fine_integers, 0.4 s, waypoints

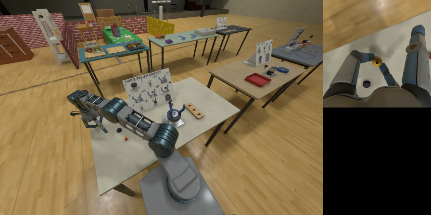R 628 386 53, 0 0 -100, 51 -86 0, 23, tips 0 -20 158, 114 0 147, 0 22 158, -113 0 147. Base. Head -24 47. Camera 13 131 721, 63 -28 -73, -40 -92 0
62786,38561,5288,-30273,-8312,-63,2326,0,-2030,15767,11390,0,14676,0,2195,15764,-11338,0,14675,0,0,0,-4124,8123

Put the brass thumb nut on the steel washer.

62780,38557,6808,-30278,-8320,-42,880,0,-1602,15603,11131,0,14882,0,1466,15480,-10738,0,15075,7,3,3,-4121,8123
